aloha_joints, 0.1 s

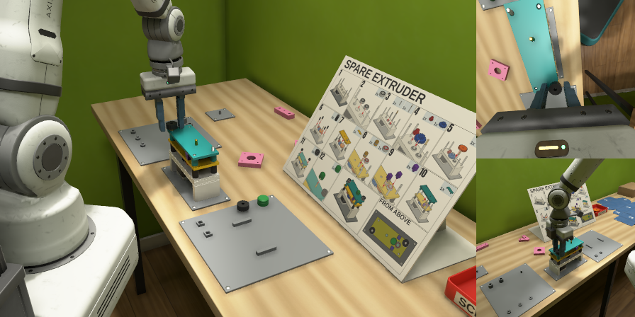R joints 14 17 127 0 36 135, 454 -101 124, 1 0 -100, -51 86 0, 33. Torso joints 489. Base. Camera -485 -404 568, 87 14 -48, 16 -99 0
[0.252, 0.303, 2.208, 0.004, 0.621, 2.350, 0.30, 0.489, 0.000, 0.000, 0.000]

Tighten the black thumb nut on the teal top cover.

[0.252, 0.302, 2.208, 0.005, 0.622, 1.844, 0.30, 0.489, 0.000, 0.000, 0.000]
